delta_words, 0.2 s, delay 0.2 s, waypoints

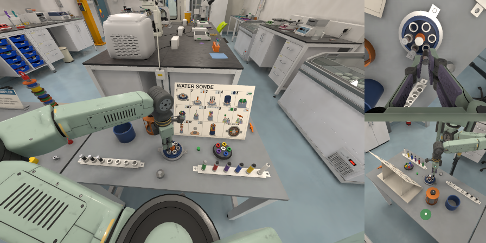R -73 473 327, -1 100 0, 43 0 -90, 12. Base. Camera 580, 0 71 71, 100 0 0

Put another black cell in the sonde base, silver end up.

R right 5 down 6 tipaway 0 close 12 B500499500
